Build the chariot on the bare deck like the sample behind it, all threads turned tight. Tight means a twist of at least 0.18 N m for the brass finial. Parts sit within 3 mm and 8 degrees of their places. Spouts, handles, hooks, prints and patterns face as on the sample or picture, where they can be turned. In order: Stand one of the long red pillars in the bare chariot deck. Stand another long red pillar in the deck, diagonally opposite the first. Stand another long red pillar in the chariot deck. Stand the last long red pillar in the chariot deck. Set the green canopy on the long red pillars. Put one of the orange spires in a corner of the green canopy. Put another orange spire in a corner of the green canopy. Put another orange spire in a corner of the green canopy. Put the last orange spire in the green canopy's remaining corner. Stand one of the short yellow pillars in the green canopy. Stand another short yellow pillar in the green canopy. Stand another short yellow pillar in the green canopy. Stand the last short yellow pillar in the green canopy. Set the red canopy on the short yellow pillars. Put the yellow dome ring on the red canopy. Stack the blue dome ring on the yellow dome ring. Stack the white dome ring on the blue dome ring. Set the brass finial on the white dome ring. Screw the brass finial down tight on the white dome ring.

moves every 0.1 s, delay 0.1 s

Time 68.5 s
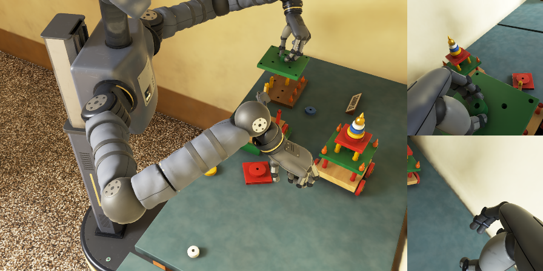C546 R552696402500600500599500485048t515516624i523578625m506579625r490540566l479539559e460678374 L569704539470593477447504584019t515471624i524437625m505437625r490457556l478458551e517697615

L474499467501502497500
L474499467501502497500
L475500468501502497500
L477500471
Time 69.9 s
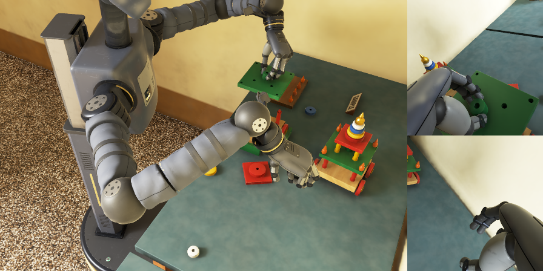C546 R552696402500600500599500485048t515516624i523578625m506579625r490540566l479539559e460678374 L552706517475595480451506587019t515471624i524437625m505437625r490457556l478458551e520698611

L500504500
L500505500
L500505500
L499505501
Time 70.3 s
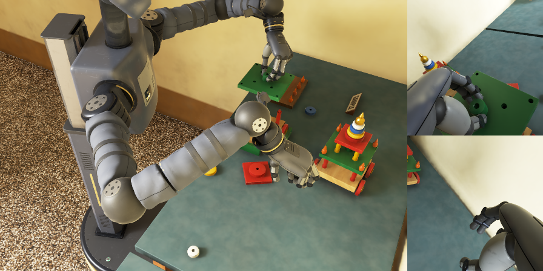C546 R552696402500600500599500485048t515516624i523578625m506579625r490540566l479539559e460678374 L552707517475595480451506587019t515471624i523437625m505437625r490457556l478458551e519699611

L499505501
L500505500
L500505500
L500505500
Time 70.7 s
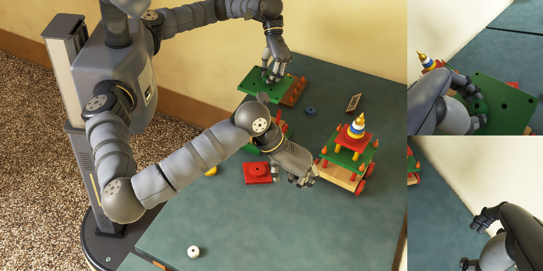C546 R552696402500600500599500485048t515516624i523578625m506579625r490540566l479539559e460678374 L552710517475595480451506587019t514471624i523437625m505437625r490457556l478458551e519700611

L500504500
hold
hold
hold
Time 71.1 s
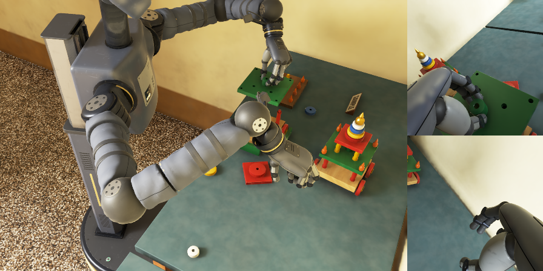C546 R552696402500600500599500485048t515516624i523578625m506579625r490540566l479539559e460678374 L552712517475595480451506587019t514471624i523437625m505437625r490457556l478458551e519701612

L500512500
L500526500
L500532501
L500531501e493511506
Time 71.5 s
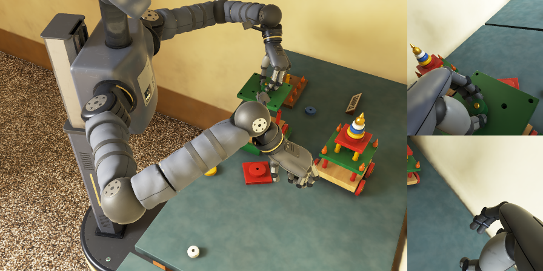C546 R552696402500600500599500485048t515516624i523578625m506579625r490540566l479539559e460678374 L552719517475595480451505587019t515471624i523437625m505437625r490457556l478458551e517704613

L500531500e494509505
L500531500
L500531500t501476492m501512495
L500528500
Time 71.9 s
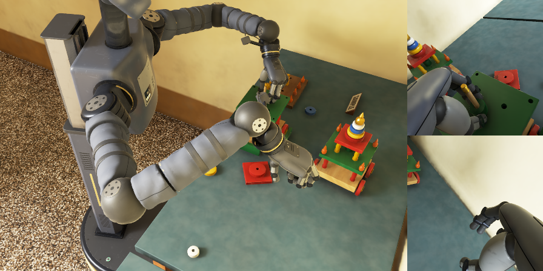C546 R552696402500600500599500485048t515516624i523578625m506579625r490540566l479539559e460678374 L552733517475595480451505587019t515471624i523436625m505437625r490457556l478458551e515709615

L500517501
hold
L500500500t501477492i499512496m499511495
hold
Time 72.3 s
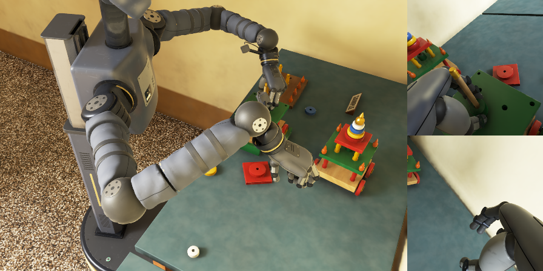C546 R552696402500600500599500485048t515516624i523578625m506579625r490540566l479539559e460678374 L552739517475595480451506587019t514471624i523436625m507437626r490457556l478458551e513712615

Lt502478493i498511496
L500500501500498500500
L499501501500496500500
L499502501500495500500
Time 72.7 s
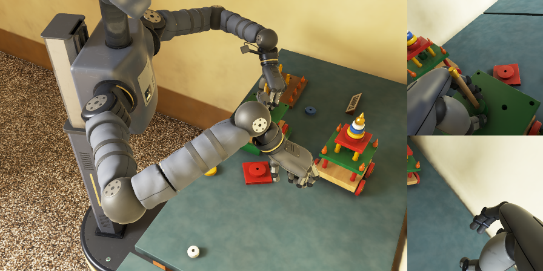C546 R552696402500600500599500485048t515516624i523578625m506579625r490540566l479539559e460678374 L552740517476595480450506586019t514471624i523437625m506437625r490457556l478458551e513712615

L499504501t502476492i498512496m500512495
L500505501
L500505501
L500505500
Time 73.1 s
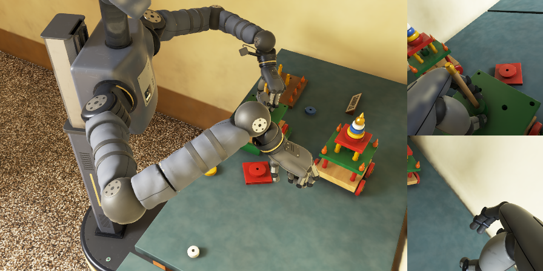C546 R552696402500600500599500485048t515516624i523578625m506579625r490540566l479539559e460678374 L552741517477595479446506584019t514471624i523436625m507437626r490457556l478458551e512712616

L500504501
L500503501
hold
hold
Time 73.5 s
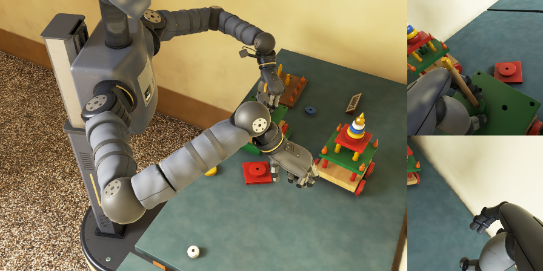C546 R552696402500600500599500485048t515516624i523578625m506579625r490540566l479539559e460678374 L552743517476595479446505584019t514471624i523436625m507437625r490457556l478458551e512713616

L500500500t502480494i499510497m499510496
Lt501492498i500504499m500504499
Lt500501500i500499500m500499500
Lt500502500i499498500m500498500
Lt500503500i499497500m500497500
Lt500504500i500496500m500496500
Lt500505500i500494500m500493500r500500503l500501501
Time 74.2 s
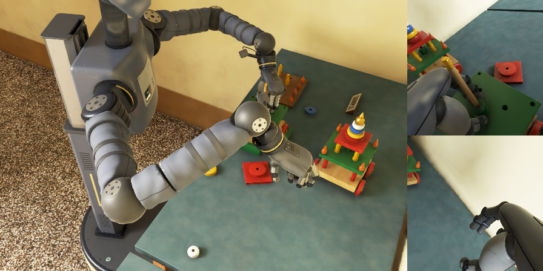C546 R552696402500600500599500485048t515516624i523578625m506579625r490540566l479539559e460678374 L552743517477595479446505584025t514474624i523434625m507435626r490457556l478458551e512713616

Lt500503500i501496500r500502506l500502505
Lr500501504l500501504
Lt501500500r500502505l501501506
Lr500501504
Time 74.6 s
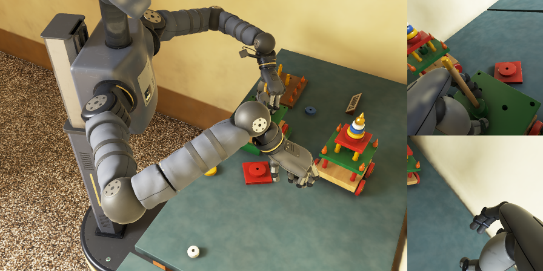C546 R552696402500600500599500485048t515516624i523578625m506579625r490540566l479539559e460678374 L552743517477595479446506584035t514478624i523429625m507428626r490458560l478460554e512713616

L500499500r500502503l501501504
L500496500r500500502l500500502
L500489500r500500502
L501483502500500499500
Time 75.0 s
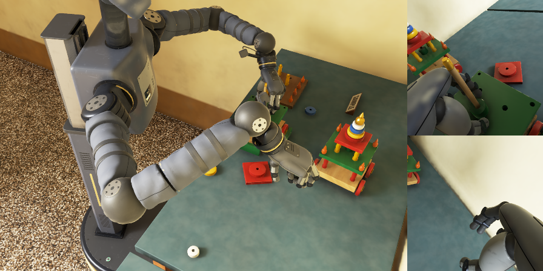C546 R552696402500600500599500485048t515516624i523578625m506579625r490540566l479539559e460678374 L552743517476595479446506584035t515478624i524428625m507428626r490460565l479461559e512713616

L510484513501500497500
L520490527503500495500
L528498537503499495500
L531505541503499494500
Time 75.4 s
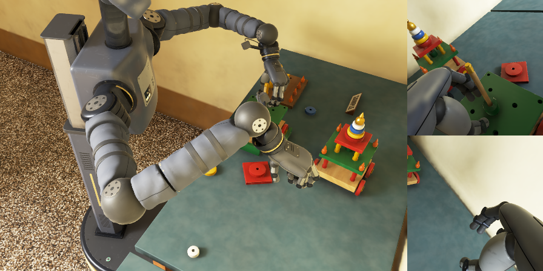C546 R552696402500600500599500485048t515516624i523578625m506579625r490540566l479539559e460678374 L557737523481596481446506584035t515478624i524428625m507428626r490460566l479461560e511710618

L531511541503500494500e491496510
L530515540504500494500
L529518538504500494500
L528521537504500494500
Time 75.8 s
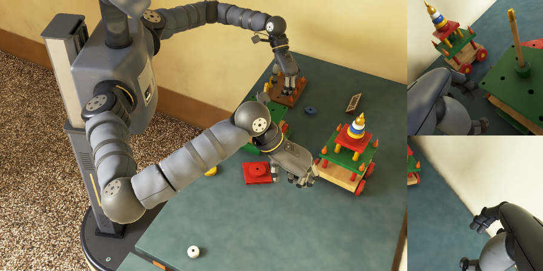C546 R552696402500600500599500485048t515516624i523578625m506579625r490540566l479539559e460679374 L569740539488598484446507584035t515478624i524428625m507428626r490460566l479461560e507709622

L528524536503500493500
L526527535503499493500
L520529527504499493500
L514529518504500494500
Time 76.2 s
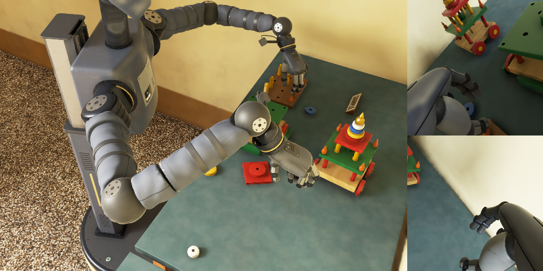C546 R552696402500600500599500485048t515516624i523578625m506579625r490540566l479539559e460679374 L583751557499599490447508584035t515478624i524428625m507428626r490460566l479461560e505712623

L507518509502500496500
L502506503
hold
hold
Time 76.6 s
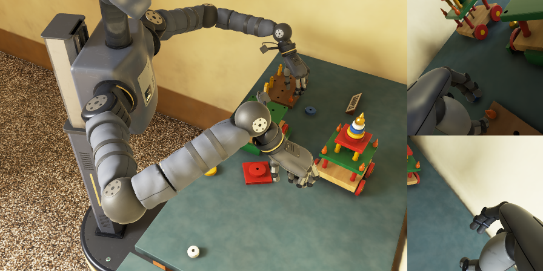C546 R552696402500600500599500485048t515516624i523578625m506579625r490540566l479539559e460679374 L587760562504600493447508584035t515478624i524428625m507428626r490460566l479461560e504714623

L500514500t500496500i500503500m500505499
L500528500t500488500i500512500m500513499
L500527500t500488500i500512500m500513500
L500517500t500489500i500511500m500507500e501503498
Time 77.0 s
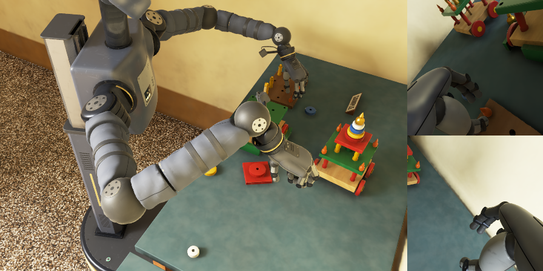C546 R552696402500600500599500485048t515516624i523578625m506579625r490540566l479539559e460679374 L587765562505600493447508584025t515474625i524433626m507434625r490460566l479461560e504717623

L499508500t500496499i499502499m499502499r500500499
Lt500501500i500501500m500503500r500501500
L500501500t500496498i500503499m500503499
Lt501491498i499505499m500504499r500500498l500500498
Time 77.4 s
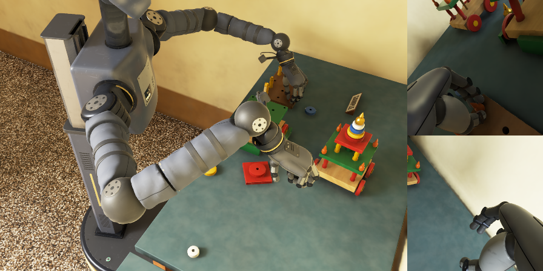C546 R552696402500600500599500485048t515516624i523578625m506579625r490540566l479539559e460678374 L587770562505600493447508584010t515466624i524441625m506441625r490460566l479461560e504718622

Li499504499r500500497l501500497
Lr500500497
Lr500500497l501499497
L500500500i499504498r500500497
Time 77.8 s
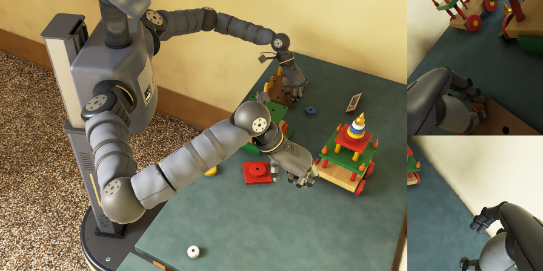C546 R552696402500600500599500485048t515516624i523578625m506579625r490540566l479539559e460678374 L587770562505600493447508584008t515465624i524442625m506442625r490460563l479461557e504718622

L500497500t500492497m500504498r500500497l500500498
L500493500r500500497l500500498
L500487500l500500498
L499482499r500499498l500499498
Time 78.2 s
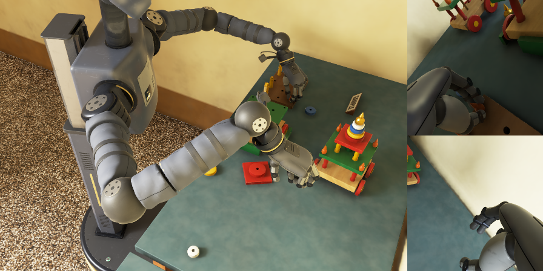C546 R552696402500600500599500485048t515516624i523578625m506579625r490540566l479539559e460678374 L587769562505600493447508584007t515465624i523442625m507443625r490460560l479460554e504717622

L497474493i499505499r500499498l500499498
L495466485t501491497
L491461475r499499499l500499499
L488460467m499504498
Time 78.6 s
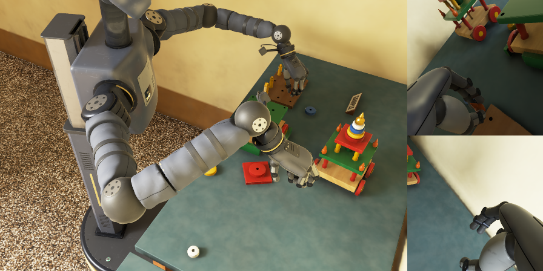C546 R552696402500600500599500485048t515516624i523578625m506579625r490540566l479539559e460678374 L586758559505600493447509584007t515465624i523442625m507443625r490460557l478459552e505714623

L485464461r500498499
L484469457e514489490
L483476454t501490497
L482482453m500504498
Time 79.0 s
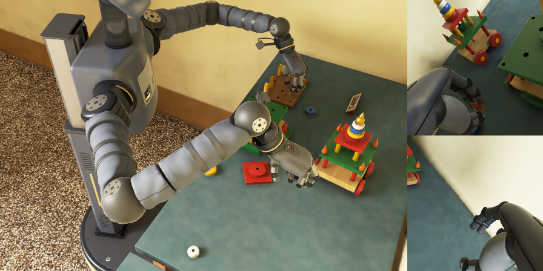C546 R552696402500600500599500485048t515516624i523578625m506579625r490540566l479539559e460678374 L580742543505600493447508584007t515465624i523442625m506443625r490458556l478458551e509709620

L483489457i499506498
L487493464
L492498479
hold
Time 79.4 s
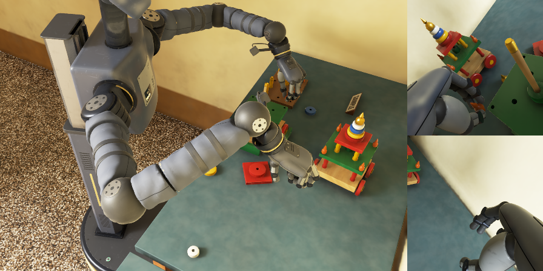C546 R552696402500600500599500485048t515516624i523578625m506579625r490540566l479539559e460678374 L573737524505600493447508584007t515465624i523442625m506443624r490458556l478458551e516709613

hold
hold
hold
hold
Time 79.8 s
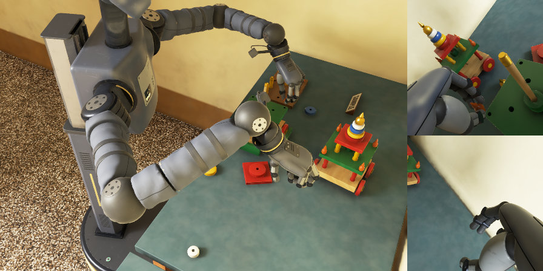C546 R552696402500600500599500485048t515516624i523578625m506579625r490540566l479539559e460678374 L572737523505600493447508584007t515465624i523442625m506443624r490458556l478458551e517709612

L499507501499500501500
L498513503498500501500
L499511503
L500506501
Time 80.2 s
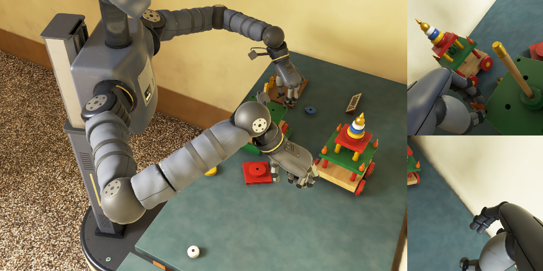C546 R552696402500600500599500485048t515516624i523578625m506579625r490540566l479539559e460678374 L572740523504600491447509584007t515465624i523442625m506443624r490458556l478458551e516710613

L501504499
L502504499
L501504500t500490497
L500504500
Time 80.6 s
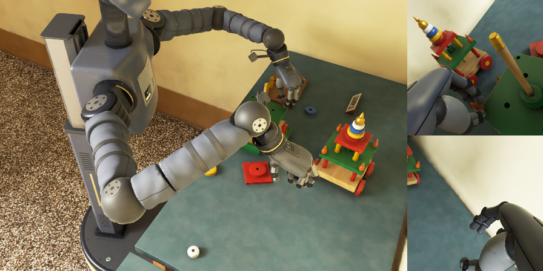C546 R552696402500600500599500485048t515516624i523578625m506579625r490540566l479539559e460678374 L572742523504600491447509584007t515465624i523442625m506443624r490458556l478458551e515711613

hold
hold
hold
L500501500t500495499i500503499m500502499
L500503500t501500500i500500501m500501500
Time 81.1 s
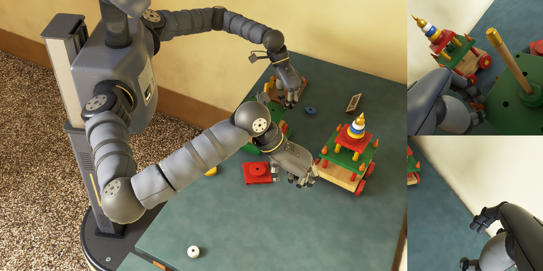C546 R552696402500600500599500485048t515516624i523578625m506579625r490540566l479539559e460678374 L572743523504600491447509584007t515465624i523443625m506443624r490458556l478458551e515712613

L500503500t500501500i500498500m500498500
Lt500502500i499497500m500497500
L500498500t500503500i500496500m500496500
L500496500t500508500i500491500m500492500r500501502l500501501
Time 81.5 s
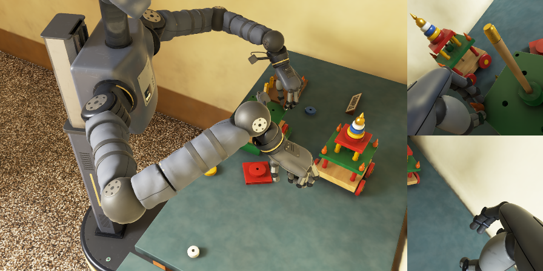C546 R552696402500600500599500485048t515516624i523578625m506579625r490540566l479539559e460678374 L572744523504600491447509584011t515467624i524440626m506441625r490458556l478458551e515712613

L500491500t500507500r500503503l500500503
L500487500m500495500r500502506l501502505
L500482500r500501504l500501503
L500480503r500500503l501502503
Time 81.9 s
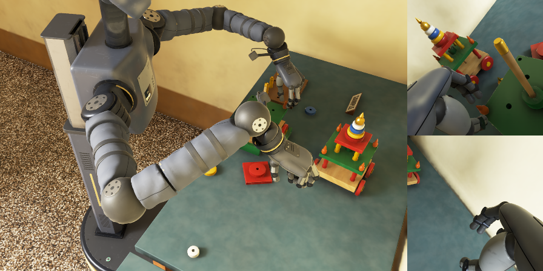C546 R552696402500600500599500485048t515516624i523578625m506579625r490540566l479539559e460678374 L572739523504600491447509584027t515474624i524432626m506433625r490460561l479460555e516711613

L507480517r500500502l501501503
L514483534r500500502e492488513
L518491545r500500502l500500502
L519501549501500500500r500500502
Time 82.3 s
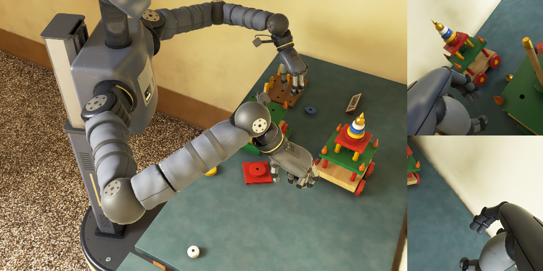C546 R552696402500600500599500485048t515516624i523578625m506579625r490540566l479539559e460678374 L577731533504600491447510584027t515474624i524431626m506432625r491460564l479461558e514707616

L520512548l500500501
L520520545
L518527542
L516531539
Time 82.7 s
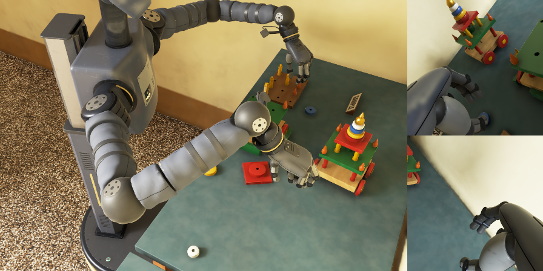C546 R552696402500600500599500485048t515516624i523578625m506579625r490540566l479539559e460678374 L585738553504600492447509584027t515474624i524431626m506432625r491460565l479461559e509707621

L515536537501500500500
L514538533
L511536526501500499500e498507500
L508530520
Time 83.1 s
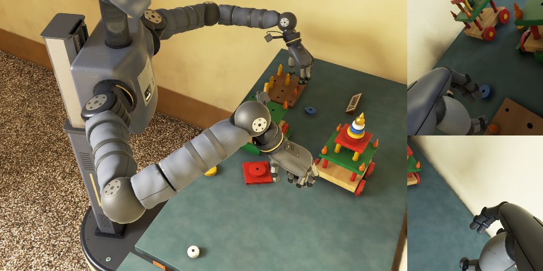C546 R552696402500600500599500485048t515516624i523578625m506579625r490540566l479539559e460678374 L591751567504600492447508584027t515474624i524431626m506432625r491460565l479461559e506712622

L504517512
hold
L500500500
hold
L500502500t500496501i500505500m500503501
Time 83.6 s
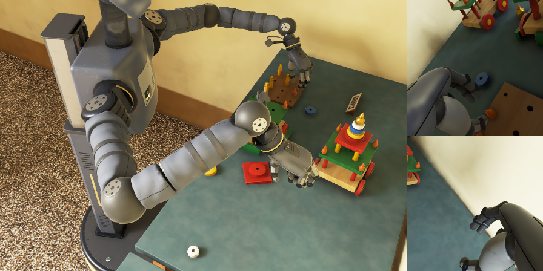C546 R552696402500600500599500485048t515516624i523578625m506579625r490540566l479539559e460678374 L593760573504600493447508584027t515474624i524431626m506432625r491460565l479461559e506714622

L500514500t500489501i500512500m500511501
L500526500t500493500i500507500m500506500
L499525500t501493498i500505499m500504499l500500499
L500517500t500496499i500503499m500504499l500500501
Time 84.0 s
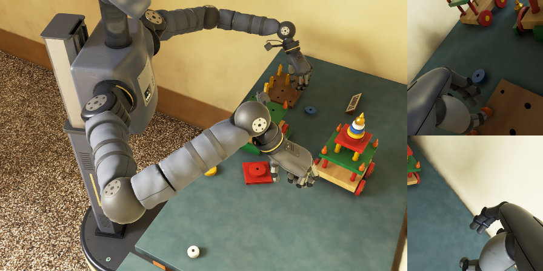C546 R552696402500600500599500485048t515516624i523578625m506579625r490540566l479539559e460678374 L593765573504600493447508584011t515467625i524440626m506440626r491460565l479461559e506716621

L500509500t500496499m500502499l500499500
Lt500493498i499504499m500503499r500499498l500499498
Lt501491497r500500497
Lt502491497i499505498m500503499l501500497
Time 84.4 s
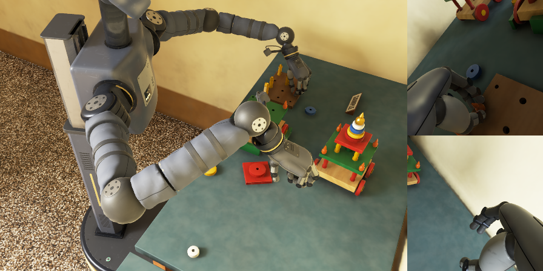C546 R551696402500600500599500485048t515516624i523578625m506579625r490540566l479539559e460678374 L593770573505600493447508584008t515465624i524441625m506442624r490460565l479460559e506718621

Lt502490497i499506498r500500497
Lt502489497m500504499l501500498
L500497499r500500497l500500498
L500493499
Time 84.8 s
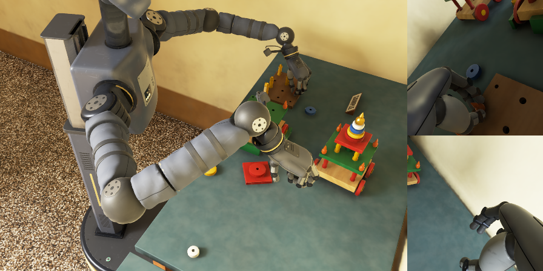C546 R552696402500600500599500485048t515516624i523578625m506579625r490540566l479539559e460678374 L593770573505600493447508584007t515464624i524442625m506442624r491460562l479460556e506718621

L500488500r499500497l500500498
L499483499
L492478494500501500500i499507498m500504498r500499498l500499498
L484475489500502500500
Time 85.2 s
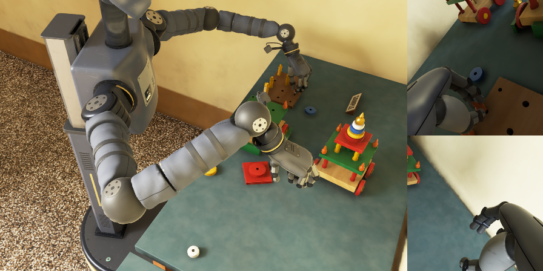C546 R552696402500600500599500485048t515516624i523578625m506579625r490540566l479539559e460678374 L593765572505600493447508584006t515463624i524441625m506442625r490460558l479460553e505716622

L477473484500503500500
L471472479500504501500r499499499l500499499
L468472476500504501500
L467474475500503500500m500504498r500499499l500499499
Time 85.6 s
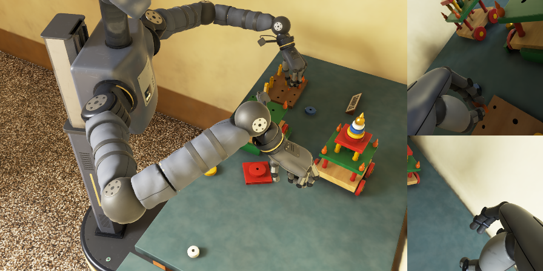C546 R552696402500600500599500485048t515516624i523578625m506579625r490540566l479539559e460678374 L585755567504600493450508586003t516461623i524443625m506443625r490459557l478459552e502712626

L466477475500503500500i499505498r500498499e491489509
L466479475500504501500t500494498e492490508
L465482474499504501500t500493498i499504499e494492506
L464484474499503501500
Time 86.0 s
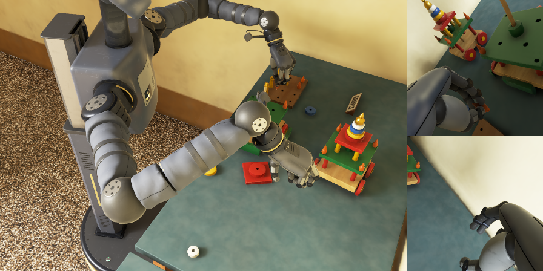C546 R552696402500600500599500485048t515516624i523578625m506579625r490540566l479539559e460678374 L569743555504600494455508589000t516459623i524445624m506445624r490457556l478458551e498707630

L464486473500503500500
L464489473500503500500
L468494476500503500500t500494498m500503500
L474497481500503501500t500495498m500502500
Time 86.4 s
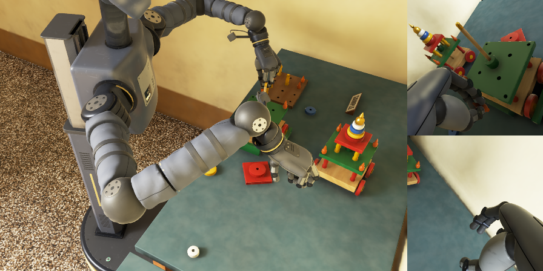C546 R552696402500600500599500485048t515516624i523578625m506579625r490540566l479539559e460678374 L553737543504600493459508591000t516459623i524445625m506445624r490457556l478458551e496705631

L485499490500503501500t500496499i499503499
L496500497t499500500i499501500m499500500r500500501l501501501
L500500500499500500500r500501503l501501502
Lr500501503l501501503
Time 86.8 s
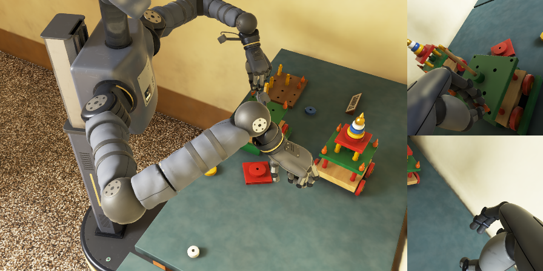C546 R552696402500600500599500485048t515516624i523578625m506579625r490540566l479539559e460678374 L546737538503600494462507592000t516459623i524445625m506445625r490457556l478458551e497705631

Lm501500500r500501503
L500500500500500499500t500501500r500501503l500501502
L499501501499500493500r500501503l500501502
L498502502498500488500i500501500r500501503l500501502
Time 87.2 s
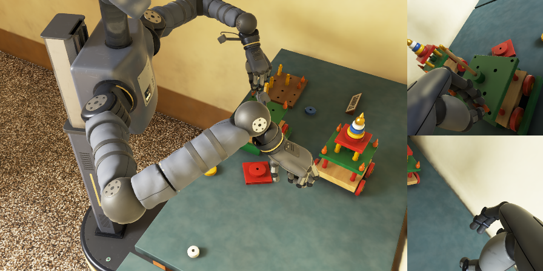C546 R552696402500600500599500485048t515516624i523578625m506579625r490540566l479539559e460678374 L546737538504600493462508592001t515461624i523445625m506444625r490459560l479459554e497705631

L498501502498500490500t500499500l501501502
Lt500498499
hold
Lt500499500l500499500
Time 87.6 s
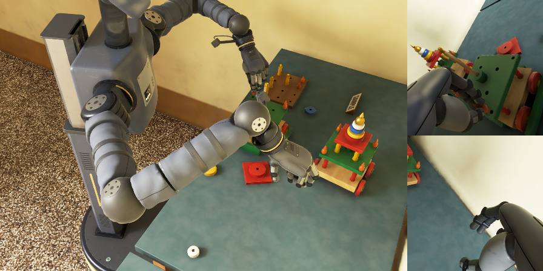C546 R551696402500600500599500485048t515516624i523578625m506579625r490540566l479539559e460678374 L545737538516598490464515592002t515461624i524445626m507444625r490460563l479461557e492705634

Lt500498500i500502499
L498502501499500501500t500497500r500499499l500499499
L497504501r500499498
L499504501t501498500
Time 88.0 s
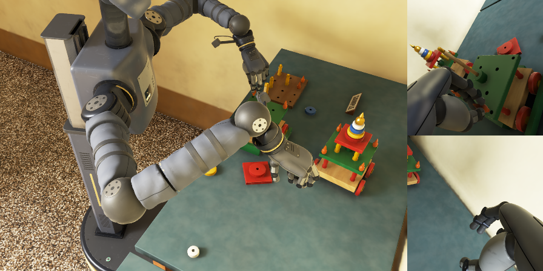C546 R552696402500600500599500485048t515516624i523578625m506579625r490540566l479539559e460678374 L546737538516598490464515592001t515461624i524445625m507444625r490460563l479460557e492705634

L501503499t501499500
L502504499t501500500i499501500r500500501
L502504499l500501501
L501504500r500501502
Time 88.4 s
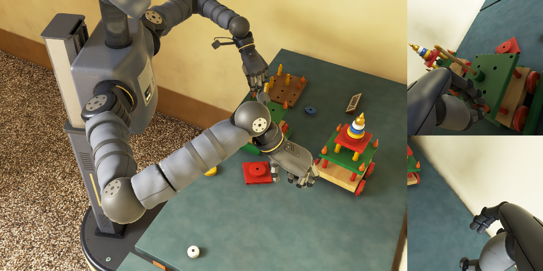C546 R552696402500600500599500485048t515516624i523578625m506579625r490540566l479539559e460678374 L545739538515598489463516592002t515461624i524445625m507444625r490459562l479460556e492705634

L500504500
Lm500499501l501500501
Li500499500r500500501
hold
